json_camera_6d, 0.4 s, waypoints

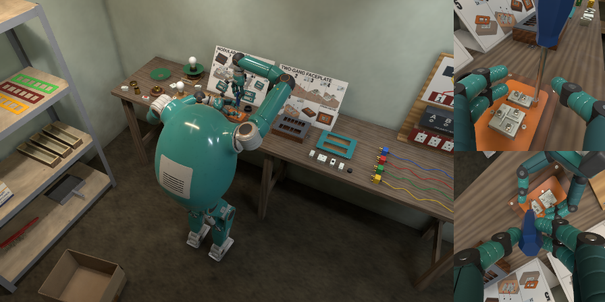R 66 -319 1844, 1 66 75, -45 -66 59, 15, tips 0 -17 146, 12 14 146, -12 15 146. L 58 -248 1946, 94 30 18, -11 74 -67, 49, tips 0 34 145, 12 -32 147, -12 -32 147. Base. Camera 2171, 0 -68 -73
{"right": {"position": [0.066, -0.319, 1.844], "rotation": [-0.891, 0.347, -0.291, -0.453, -0.665, 0.594], "gripper": 0.015, "thumb": [0.000, -0.017, 0.146], "index": [0.012, 0.014, 0.146], "middle": [-0.012, 0.015, 0.146]}, "left": {"position": [0.058, -0.248, 1.946], "rotation": [0.337, -0.605, -0.721, -0.107, 0.737, -0.668], "gripper": 0.049, "thumb": [0.000, 0.034, 0.145], "index": [0.012, -0.032, 0.147], "middle": [-0.012, -0.032, 0.147]}, "base": [0.000, 0.000, 0.000]}

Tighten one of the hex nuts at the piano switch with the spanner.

{"right": {"position": [0.066, -0.319, 1.844], "rotation": [-0.891, 0.348, -0.292, -0.454, -0.664, 0.593], "gripper": 0.000, "thumb": [0.000, -0.006, 0.140], "index": [0.012, 0.007, 0.144], "middle": [-0.012, 0.002, 0.141]}, "left": {"position": [0.058, -0.248, 1.946], "rotation": [0.337, -0.605, -0.721, -0.107, 0.736, -0.668], "gripper": 0.033, "thumb": [0.000, 0.025, 0.145], "index": [0.012, -0.024, 0.147], "middle": [-0.012, -0.024, 0.147]}, "base": [0.000, 0.000, 0.000]}
